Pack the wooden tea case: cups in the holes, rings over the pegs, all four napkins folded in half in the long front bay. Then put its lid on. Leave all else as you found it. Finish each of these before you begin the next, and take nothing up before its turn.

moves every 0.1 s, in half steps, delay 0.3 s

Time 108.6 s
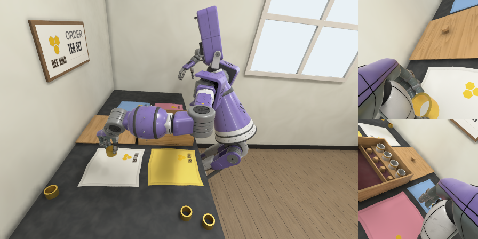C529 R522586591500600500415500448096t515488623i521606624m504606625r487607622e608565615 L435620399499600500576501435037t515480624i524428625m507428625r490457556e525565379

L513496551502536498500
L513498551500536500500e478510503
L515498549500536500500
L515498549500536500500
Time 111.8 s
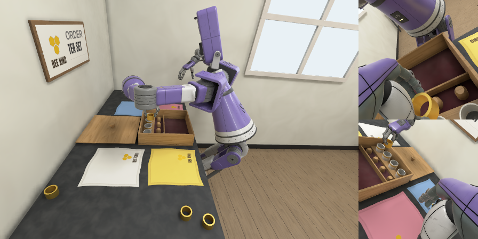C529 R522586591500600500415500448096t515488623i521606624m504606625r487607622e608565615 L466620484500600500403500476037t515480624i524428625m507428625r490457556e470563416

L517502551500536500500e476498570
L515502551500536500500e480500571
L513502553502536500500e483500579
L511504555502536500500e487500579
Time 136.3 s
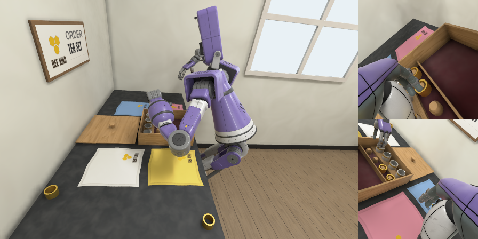C529 R522586591500600500415500448096t515488623i521606624m504606625r487607622e608566615 L479625475500600501500501400054t515488624i523419625m506418625r490460566e510603394

L502502408498480498500
L502502408498480500500
L506504407498482500500
L514504409498484498500
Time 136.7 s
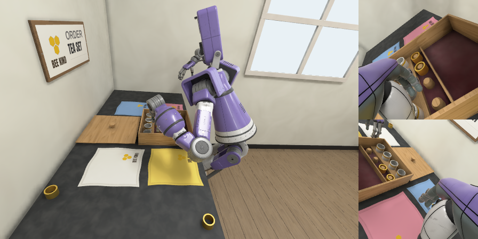C529 R522586591500600500415500448096t515488623i521606624m504606625r487607622e608566615 L480625455500600501515501401054t515488624i523419625m506418625r490460566e532608392

L523504412498484498500
L533506416500484498500e572486505
L543506417500486498500e576478505
L551506419498486500500e579474509
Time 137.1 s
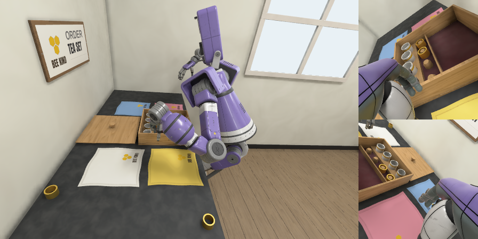C529 R522586591500600500415500448096t515488623i521606624m504606625r487607622e608566615 L482625435500600501528501404054t515488624i523419625m506418625r490460566e547610394

L554508427498486500500e581466511
L556508428498486498500e571470516
L558508430500488498500e563474520
L560508434500490500500e563462518
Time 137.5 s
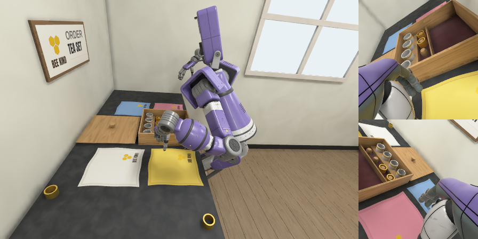C529 R522586590500600500415500448096t515488623i521606624m504606625r487607622e608566615 L492626417499600501539501408054t515488624i523419625m506418625r490460566e563607396

L562508434498490500500e555464519
L562508434498488498500
L560508436500490498500e543468517
L560510434500490498500e537458510
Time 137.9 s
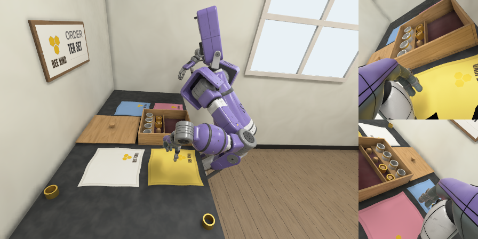C529 R522586591500600500415500448096t515488623i521606624m504606625r487607622e608566615 L505627402499600501547501412054t515488624i523419625m506418625r490460566e579599400

L560510430500490500500
L558510430500490500500
L554510431498490498500
L550512427498490498500
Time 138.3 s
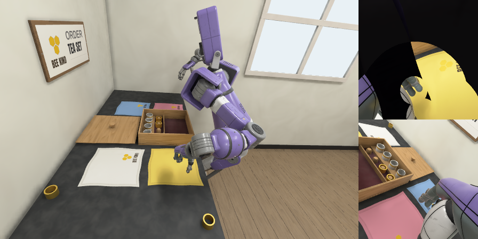C529 R522586591500600500415500448096t515488623i521606624m504606625r487607622e608566615 L519629388500600501554501416054t515488624i523419625m506418625r490460566e588592404

L545512423498490500500
L541514419500490498500
L533518420500490498500
L529520420498492498500
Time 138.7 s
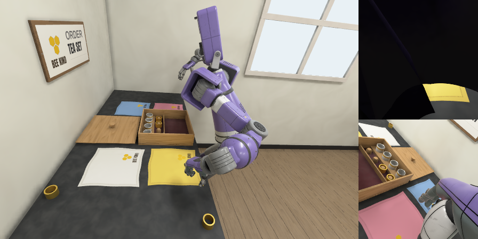C529 R522586591500600500415500448096t515488623i521606624m504606625r487607622e608566615 L532632370499600501561501421054t515488624i523419625m506418625r490460566e589589404

L525522424498492498500
L520522435498494498500
L515518447498496500500
L511514459498496500500
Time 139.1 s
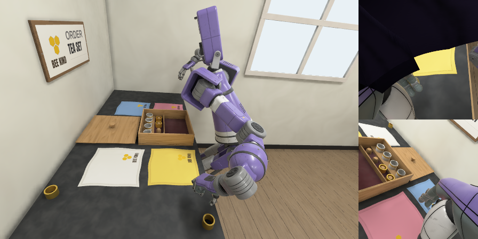C529 R522586591500600500415500448096t515488623i521606624m504606625r487607622e608566615 L539636354499600501566501425054t515488624i523419625m506418625r490460566e584588399

L506510470
L503506482
L500502494498500498500
hold
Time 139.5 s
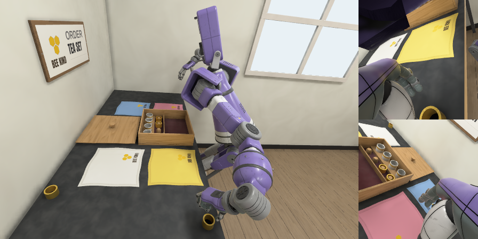C529 R522586590500600500415500448096t515488623i521606624m504606625r487607622e608566615 L543639344499600501568502427054t515488624i523419625m506418625r490460566e576586392

L500500500
Lt500501500i500499500m500499500
L500504500t500502500i500497500m500498500
L500508500
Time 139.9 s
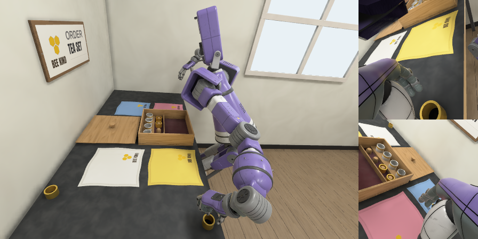C529 R522586591500600500415500448096t515488623i521606624m504606625r487607622e608566615 L543640342500600500569500427054t515488624i523419625m506418625r490460566e574585391

L502514502
L502520502
L502524500
L500524500
L498522500
